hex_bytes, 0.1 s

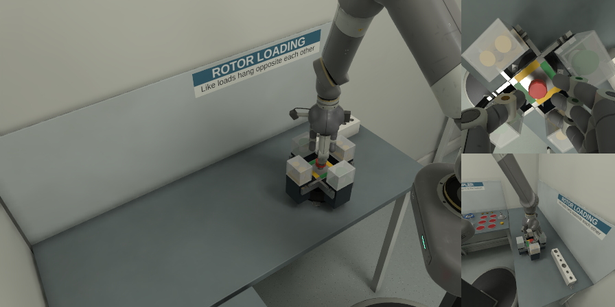R 226 814 933, 0 100 0, 18 -1 98, 37, tips 0 -31 176, 30 28 178, 0 29 178, -30 28 178. Base. Camera 980, -4 65 76, 100 6 0

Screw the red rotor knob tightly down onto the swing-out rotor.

8057FA8018097FA540C10800800800800800800800800800800800800800800800
